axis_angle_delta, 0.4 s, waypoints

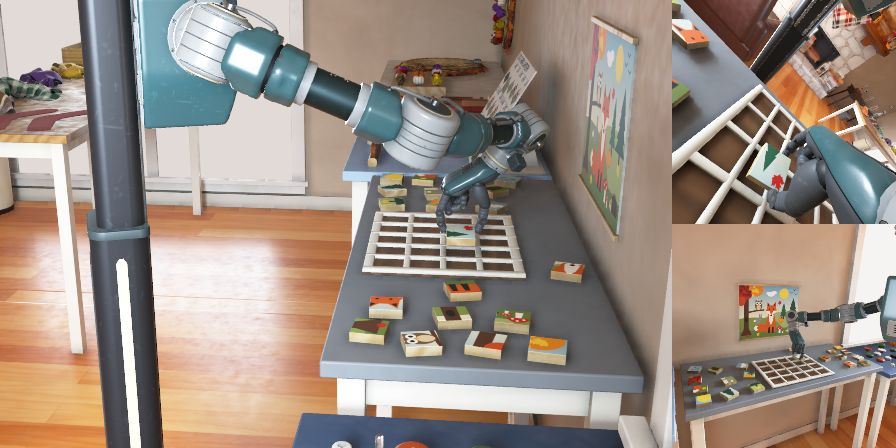R 537 -32 58, 5 14 -99, -93 36 0, 32, tips 15 15 124, 15 79 126, 6 45 63, -10 43 56, -22 42 50. Base. Camera -128 -1526 589, 26 92 -31, 96 -27 0

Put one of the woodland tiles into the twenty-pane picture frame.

position: 0.3 0.0 -2.1; rotation: -0.05 -0.30 -0.95 0.1; gripper: 1.7; thumb: 0.1 1.0 -0.1; index: 0.1 -1.1 -0.1; middle: 0.0 0.0 0.0; ring: 0.0 0.0 0.0; little: 0.1 0.0 0.0
base: 0.0 0.0 0.0
